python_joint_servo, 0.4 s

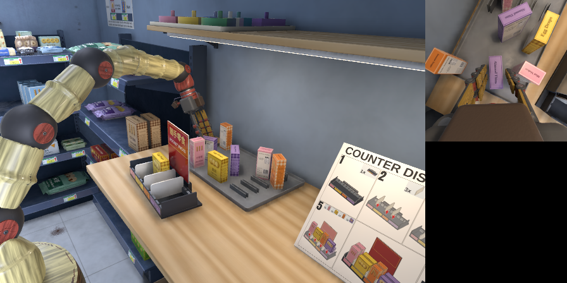R joints -17 35 14 56 -25 74 93, 782 118 99, 15 -38 -91, -93 -37 0, 47. Torso joints 38. Base. Camera 21 -723 565, 63 67 -39, 73 -68 2
arm.servo_j([-0.305, 0.618, 0.242, 0.975, -0.441, 1.291, 1.615])
arm.gripper.move(0.047)
torso.move(0.038)
base.move(0.000, 0.000, 0.000)

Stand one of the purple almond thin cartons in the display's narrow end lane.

arm.servo_j([-0.301, 0.621, 0.248, 0.980, -0.443, 1.277, 1.617])
